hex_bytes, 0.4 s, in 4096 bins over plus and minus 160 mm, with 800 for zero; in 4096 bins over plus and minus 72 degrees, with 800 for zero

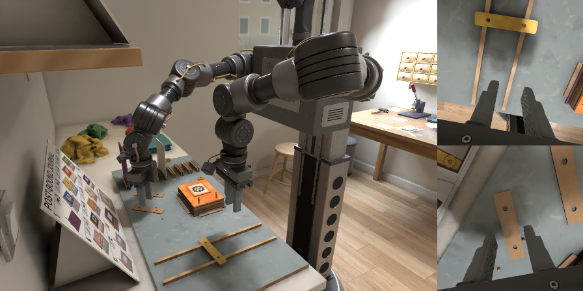R -245 498 795, 0 100 0, 24 0 97, 36. L 34 423 651, 0 100 0, -47 0 88, 31. Base. Camera 1371, 0 36 93, 100 1 0

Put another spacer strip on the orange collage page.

7E7804931800800800AC3800800800800800800B86800800800
